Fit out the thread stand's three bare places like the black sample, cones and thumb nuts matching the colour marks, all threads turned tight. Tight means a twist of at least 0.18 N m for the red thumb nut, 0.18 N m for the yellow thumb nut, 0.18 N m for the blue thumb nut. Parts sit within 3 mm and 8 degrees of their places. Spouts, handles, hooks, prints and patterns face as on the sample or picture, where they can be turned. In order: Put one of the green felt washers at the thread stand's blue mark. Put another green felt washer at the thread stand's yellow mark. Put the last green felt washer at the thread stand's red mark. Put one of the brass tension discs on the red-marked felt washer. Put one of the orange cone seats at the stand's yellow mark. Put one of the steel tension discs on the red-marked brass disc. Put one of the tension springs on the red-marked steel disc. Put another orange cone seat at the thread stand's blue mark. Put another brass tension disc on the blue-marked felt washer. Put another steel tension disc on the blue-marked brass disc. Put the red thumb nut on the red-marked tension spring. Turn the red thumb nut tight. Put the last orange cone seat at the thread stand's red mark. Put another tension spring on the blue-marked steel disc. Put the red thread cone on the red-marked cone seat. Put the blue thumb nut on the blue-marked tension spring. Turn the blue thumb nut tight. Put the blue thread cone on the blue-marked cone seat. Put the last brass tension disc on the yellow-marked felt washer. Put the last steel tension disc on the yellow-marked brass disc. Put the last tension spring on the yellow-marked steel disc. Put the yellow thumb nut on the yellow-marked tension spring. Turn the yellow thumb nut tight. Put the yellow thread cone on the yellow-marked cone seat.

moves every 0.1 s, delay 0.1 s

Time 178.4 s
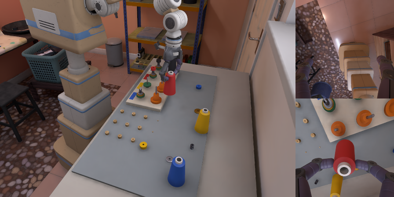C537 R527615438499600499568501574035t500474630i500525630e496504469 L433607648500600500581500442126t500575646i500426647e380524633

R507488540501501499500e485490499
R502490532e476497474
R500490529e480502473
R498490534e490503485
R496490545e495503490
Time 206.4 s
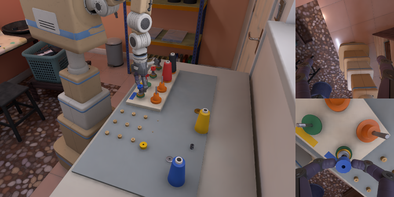C537 R494637447500600500538500407026t500476630i500518631e499513462 L433607648500600500581500442126t500575646i500426647e380524633

R498499500500526500500t500507497i500492495
R497498500500545500500t500511495i500487492
R497498500500553500500t500511495i500484491
R497498499500555500500i500484491
R497498499500555500500t500511495i500482491
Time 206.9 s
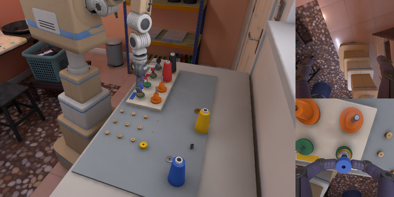C537 R494637447499600500461500408020t500479629i500516630e498513461 L433607648500600500581500442126t500575646i500426647e380524633

R497498500500555500500
R498498500499555500500
R498498500499555500500
R498498500500555499500
R498498501500555499500
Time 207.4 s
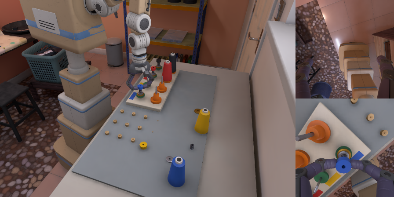C537 R493637447500600500403500477020t500479630i500516630e497512460 L433607648500600500581500442126t500575646i500426647e380524633

R498499501500555500500
R498499501500555500500
R499498501500554500500
R499498501500554500500
R499498501500555500500
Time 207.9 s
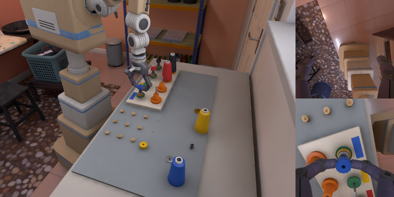C537 R493637447500600500438500579020t500479630i500516630e495512458 L433607648500600500581500442126t500575646i500426647e380524633

R499498500500555500500
R499498500500554500500
R499498500500556500500
R500499500500555500500
R500499500500555500500
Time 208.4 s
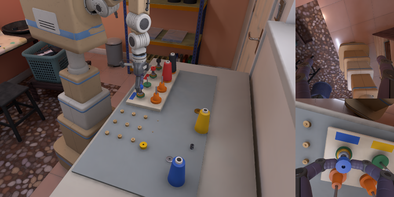C537 R493637448500600500526500596020t500480630i500516630e494511458 L433607648500600500581500442126t500575646i500426647e380524633

R500498500500555500500
R500498499500555499500
R499499499500555499500
R499498499500554500500
R499498499500554500500
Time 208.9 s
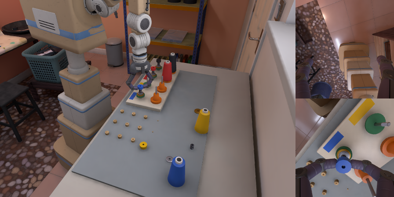C537 R494637448500600499596500526020t500480630i500516630e493511457 L433607648500600500581500442126t500575646i500426647e380524633

R499499499500555500500
R499498499500554500500
R498498499500552500500
R498499499500532499500
hold
